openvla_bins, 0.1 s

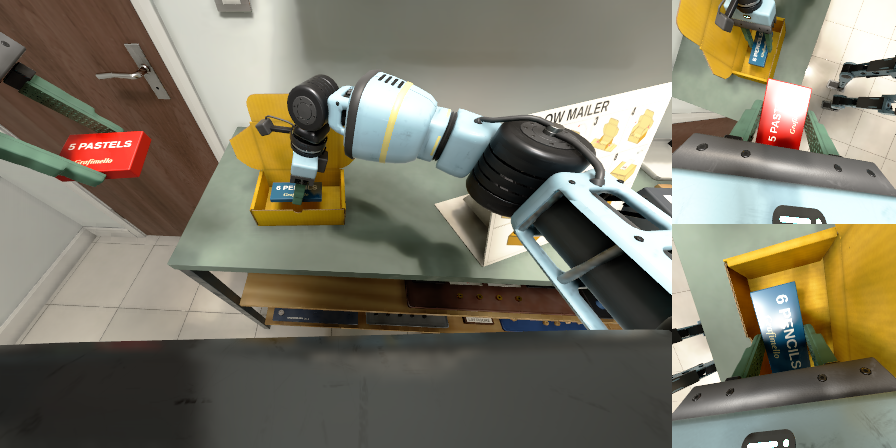R -89 -82 532, -26 56 79, -2 -82 58, 55. L -272 -83 256, 43 33 84, 9 91 -41, 58. Base. Head -1 55. Camera 469, 0 -57 -82

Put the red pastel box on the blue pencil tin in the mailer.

128 133 137 128 129 129 120 128 128 128 128 128 128 127 128 128 128 128 128
